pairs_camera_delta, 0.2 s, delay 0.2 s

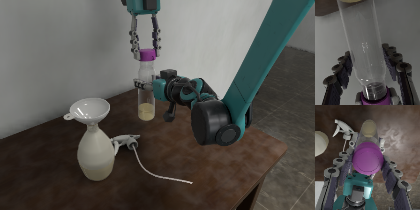R -32 -158 721, 5 92 40, 86 -24 44, 51. L -33 -76 764, -49 -23 84, -86 24 -44, 53. Camera 524, 3 -85 -52

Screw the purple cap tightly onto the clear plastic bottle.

R: position x=+2 y=+9 z=-2 rotation rx=+4.5 ry=-1.0 rz=+2.0 grip=-9 | L: position x=+0 y=+0 z=+0 rotation rx=+0.2 ry=-0.1 rz=+0.1 grip=-9
